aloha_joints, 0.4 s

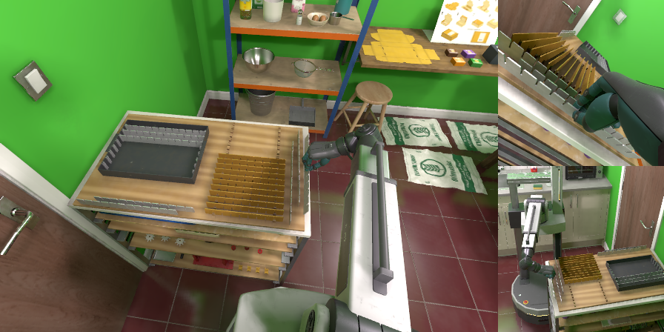R joints 10 81 103 49 -95 -106, 591 59 941, -2 24 -97, -7 97 24, 0, tips 15 41 122, 23 54 121, 7 54 123, -8 29 70, -17 31 61. Torso joints 698. Base. Head 10 53. Camera 26 184 1669, 59 11 -80, 18 -98 0
[0.169, 1.415, 0.103, 0.863, -1.658, -1.845, 0.00, 0.015, 0.041, 0.122, 0.023, 0.054, 0.121, 0.007, 0.054, 0.123, -0.008, 0.029, 0.070, -0.017, 0.031, 0.061, 0.698, 0.000, 0.000, 0.000, 0.182, 0.933]

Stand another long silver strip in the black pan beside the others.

[0.179, 1.473, 0.100, 0.866, -1.705, -1.807, 0.00, 0.017, 0.055, 0.116, 0.022, 0.048, 0.119, 0.006, 0.046, 0.120, -0.008, 0.028, 0.065, -0.016, 0.031, 0.058, 0.698, 0.000, 0.000, 0.000, 0.182, 0.933]
